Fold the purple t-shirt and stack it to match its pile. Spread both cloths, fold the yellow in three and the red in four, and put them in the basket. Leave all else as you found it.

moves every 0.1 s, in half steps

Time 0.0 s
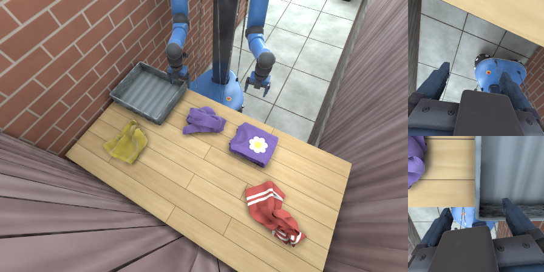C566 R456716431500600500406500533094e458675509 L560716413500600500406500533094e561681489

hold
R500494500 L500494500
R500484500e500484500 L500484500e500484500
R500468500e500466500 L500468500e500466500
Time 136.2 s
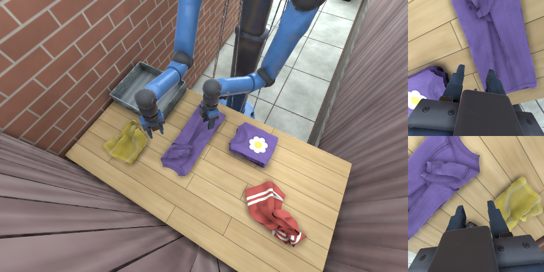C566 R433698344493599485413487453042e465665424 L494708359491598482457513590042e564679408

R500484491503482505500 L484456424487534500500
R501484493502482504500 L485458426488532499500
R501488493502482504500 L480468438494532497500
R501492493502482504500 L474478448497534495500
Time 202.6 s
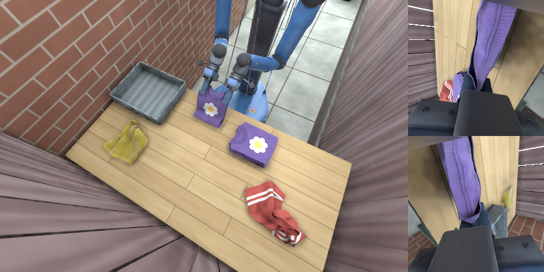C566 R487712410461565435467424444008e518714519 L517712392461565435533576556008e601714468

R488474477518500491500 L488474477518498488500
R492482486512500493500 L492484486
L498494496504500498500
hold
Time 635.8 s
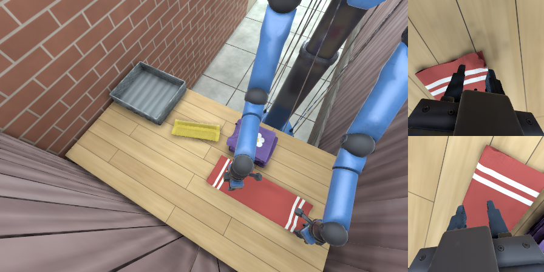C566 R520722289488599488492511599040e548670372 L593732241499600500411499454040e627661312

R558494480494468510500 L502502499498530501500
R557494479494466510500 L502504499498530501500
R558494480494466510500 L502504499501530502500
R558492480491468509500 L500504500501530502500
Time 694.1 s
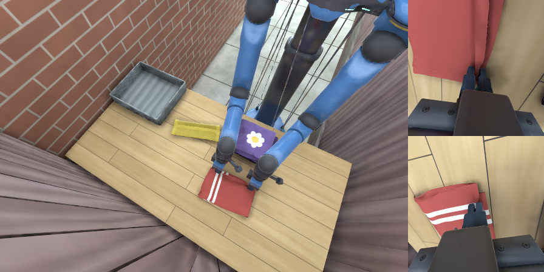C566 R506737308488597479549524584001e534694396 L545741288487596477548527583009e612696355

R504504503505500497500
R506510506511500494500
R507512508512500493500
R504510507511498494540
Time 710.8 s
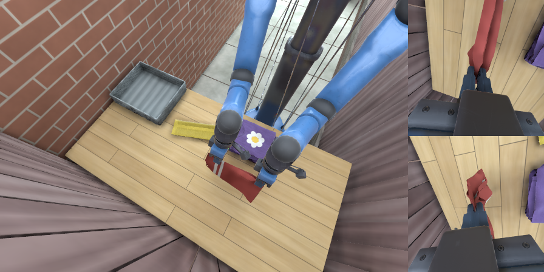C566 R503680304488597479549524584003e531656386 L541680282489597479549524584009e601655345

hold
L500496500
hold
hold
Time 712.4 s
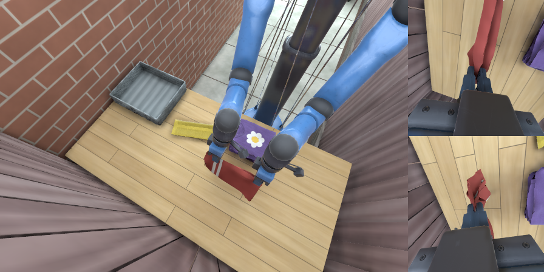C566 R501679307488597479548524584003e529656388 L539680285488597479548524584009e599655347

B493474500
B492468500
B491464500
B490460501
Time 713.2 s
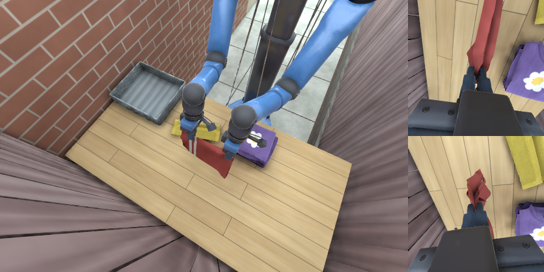C566 R474679332488597479548524584003e504656413 L512680311488597479548524584009e574655371

B486447500
B486446500
B486445501
B486445501
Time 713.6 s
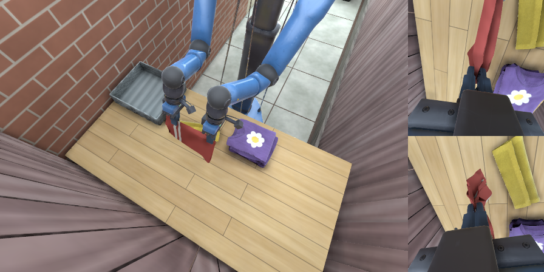C566 R456679350488597479548524584003e486656430 L494679328489597479548524584009e556655389

B486446501
B487448501
B487451501
B488453500
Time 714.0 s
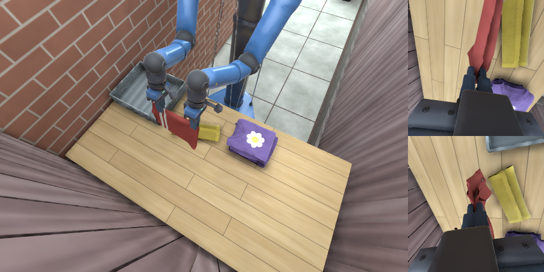C566 R442679364488597479548524584003e469656446 L480679343489597478548524584009e540655405

B489457500
B490461501
B491465501
B492469500
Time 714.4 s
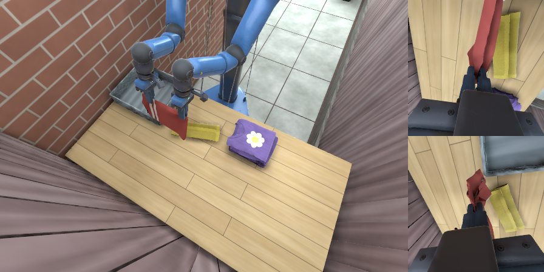C566 R427679378488597479548524584003e456656459 L465679357489597478548524585009e526655418

B494475500
B495481500
B496486500
B498492500
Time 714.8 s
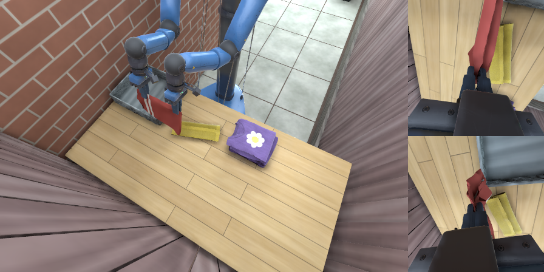C566 R421679384489597479548524584003e449656466 L459679362489597478548524584009e520655425

hold
hold
hold
hold
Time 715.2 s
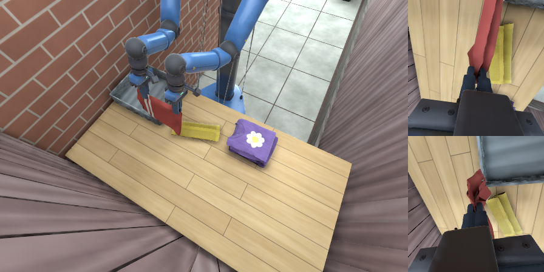C566 R422679383488597479548524585003e449656466 L460680362489597479548524585009e519655425

hold
L499498503
hold
hold
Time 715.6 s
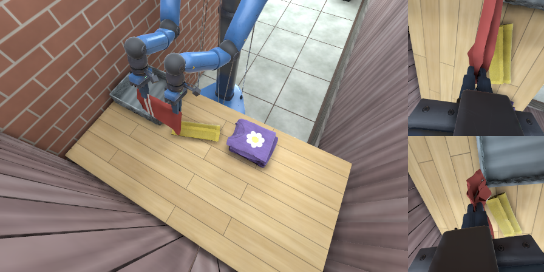C566 R421679384488597479548524584003e449656466 L460679362489597478548524585009e519655425

hold
R488494511498500501500 L487490509
R473490521 L473478521498500501500
R467488527498500501500 L465474528496502502500
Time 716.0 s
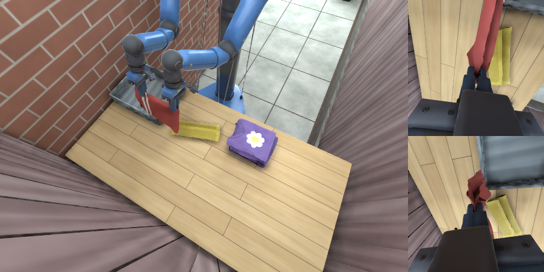C566 R418678386488597478547525584003e448657467 L456677365488597478548525584009e517654426

R466488530496502502500 L465474528496502502500
R468488529 L466474525
R468490524499500503500 L466476525499500503500
R460494526499500503500 L460488526
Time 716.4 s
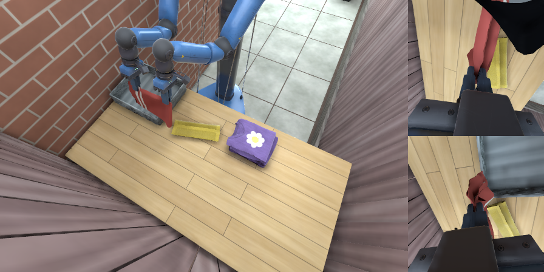C566 R411676392487596476548527584003e445658470 L449672370487596476548527584009e513653427

R451500531 L452496528
R446500531 L445500532
R445500532 L444502535
R445502532 L446500534
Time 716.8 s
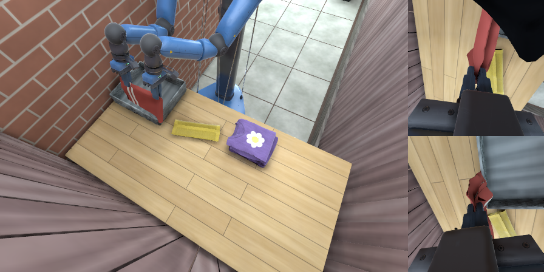C566 R399676400486596476548527584003e441659474 L436672378487596476548527584009e507650429

R446502531 L447500533
R447500533 L448500530
R447500533 L446500531
R446500531 L445500532
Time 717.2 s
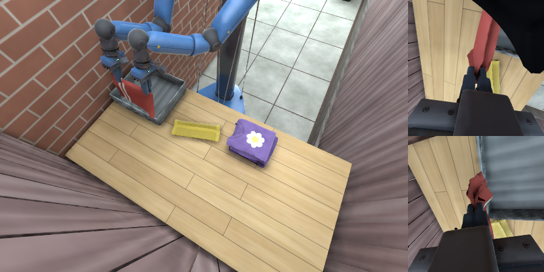C566 R387676407486596476548527584003e437659477 L424672385487596476548527584009e500645432

R446500531 L447502533
R445502532 L447502533
R448504530 L451504531
R469520519 L469520519
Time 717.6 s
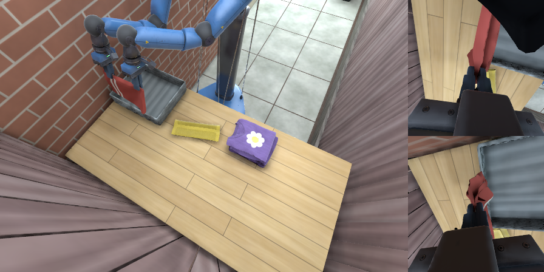C566 R375678413486596476548528583003e432658479 L413673392487596476548527584009e493640434

R491540505504500498500 L489540506502502499500
R501550497 L501550497504500498500
R503548496504500500500 L502550495505500497500
R502548499504500500500 L501550497
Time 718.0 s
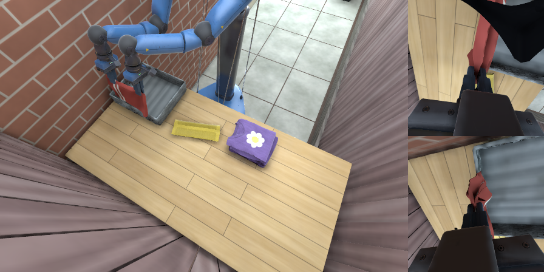C566 R375688413488597479548524584003e432659481 L413684391488597479549524584009e492639434

R500550500504500498500 L500550500504500500500
R498550501504500498500 L500550500504500498500
R498546501504500498500 L500544500504500498500
R500528500 L500526500
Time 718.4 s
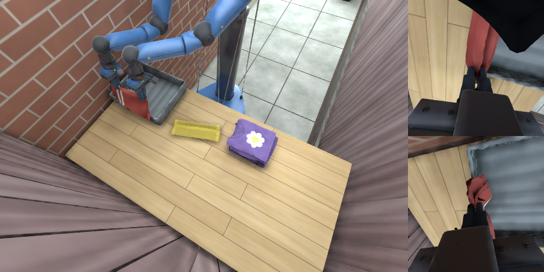C566 R375699413490598482548521585003e433660481 L413695391490598482549521585009e492639433

L500508500
hold
hold
hold
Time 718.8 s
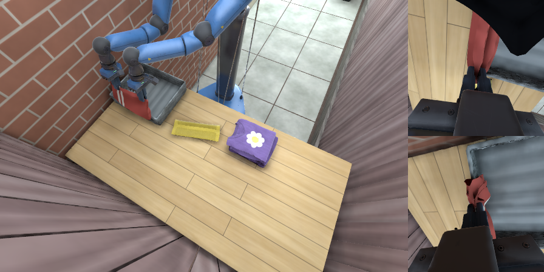C566 R375699413489598482548521585003e433660481 L413695391489598482549521585009e492639433

hold
R498498501 L498498501
R496498502 L496498502
hold
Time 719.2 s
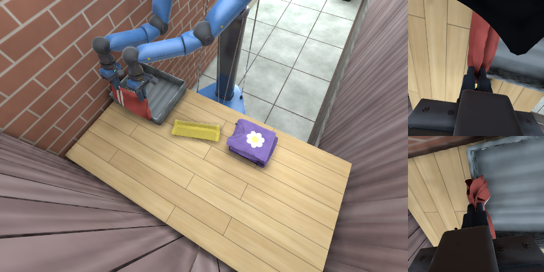C566 R374699413489598482548521585003e433660481 L412695391489598482549521585009e492638433

hold
hold
hold
R505486509498500501500 L505488509
R510474519496500502500 L510476519496500502500
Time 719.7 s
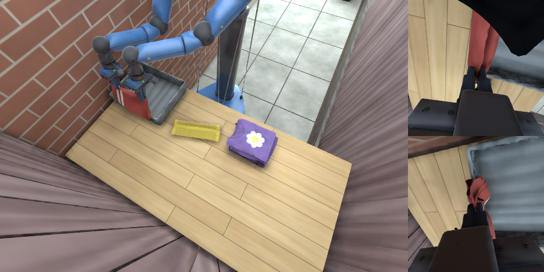C566 R375698414489598482548521585003e434660482 L412694392489598482549521585009e492639434

R512470523496500502500 L512470523
R513470525496500502500 L515470524496500500500
R512472523495500503500 L514470522496500502500
R511472521 L511472521496500502500
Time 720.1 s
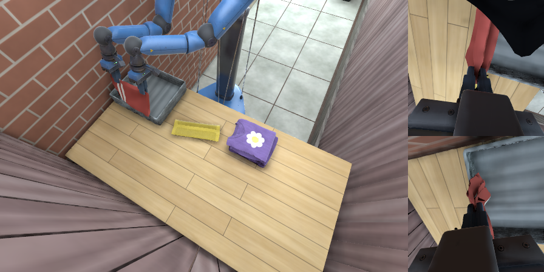C566 R377692419487597478548525584003e436663486 L415687397487597479548525584009e496644438

R510472519496500502500 L511474521496500502500
R512476518496500502500 L510478519496500502500
R508504511500500500500 L507504510502500499500
R501530502505500497500 L501530502504500495500
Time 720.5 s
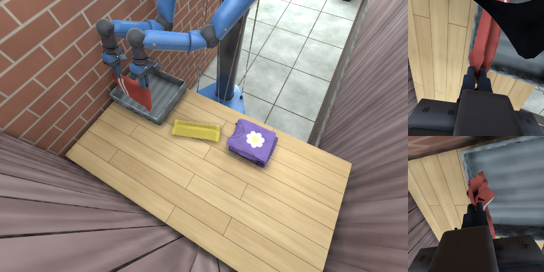C566 R380688423486596477548527584003e438664489 L417684401487596477548526584009e498647440

R498544496508500493500 L498542496507500496500
R497542495507500496500 L497542495509500495500
R498526496504500498500 L499526498
L500508500
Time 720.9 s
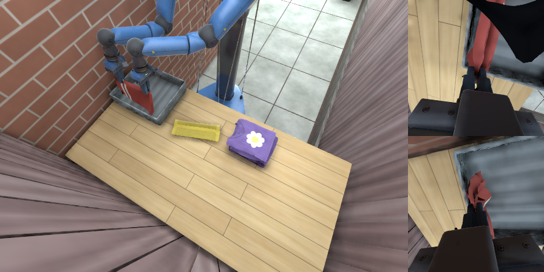C566 R379697422490598482548521585003e438664488 L417693400490598482549521585009e497645439

hold
hold
L503498501
hold
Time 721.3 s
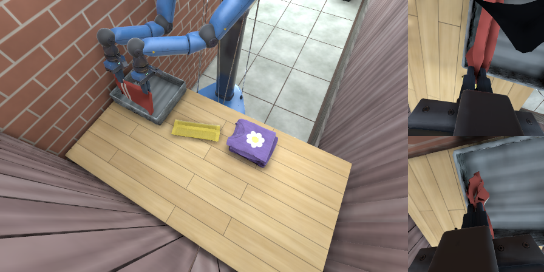C566 R379696422490598482548521585003e438664488 L417692400490598482549521585009e497646439

R499502498
hold
hold
hold
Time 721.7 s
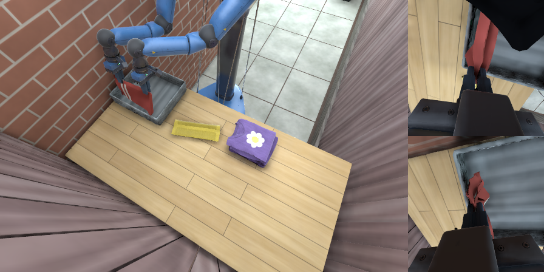C566 R379697422490598482548521585003e438664488 L417693400490598482549521585009e497646439

hold
hold
hold
hold
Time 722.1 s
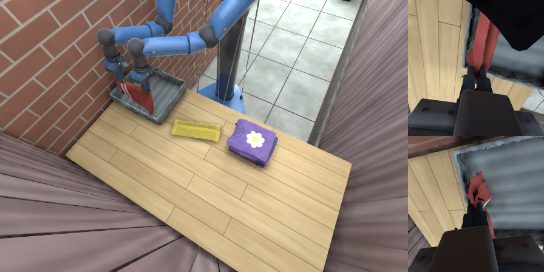C566 R379697422490598482548521585003e438664488 L417693400490598482549521585009e497646439

hold
hold
hold
hold
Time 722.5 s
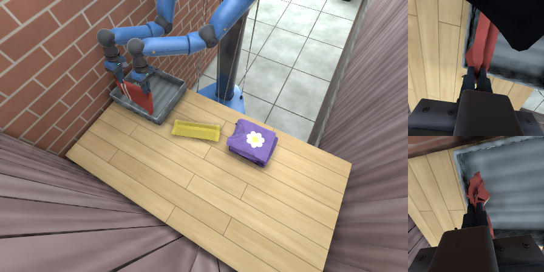C566 R379697422490598482548521585003e438664488 L417693400490598482549521585009e497646439

hold
hold
hold
hold
